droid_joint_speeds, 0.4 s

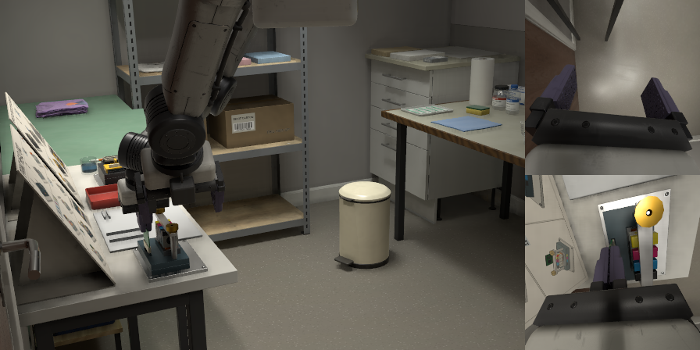R joints 30 5 -82 82 19 -97 -39, 345 17 96, 13 -29 -95, -90 -43 1, 1. L joints 15 101 -80 128 -63 15 -87, 181 394 274, 12 -54 -83, -96 -29 5, 94. Torso joints 777. Base. Camera -18 1306 601, 8 -95 -30, -100 -7 -4

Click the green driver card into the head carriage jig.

[-0.01, -0.01, -0.01, -0.07, -0.01, 0.06, -0.01, 1.00, 0.00, 0.00, 0.00, 0.00, 0.00, 0.00, 0.00, 0.00, 0.000, 0.000, 0.000, 0.000]
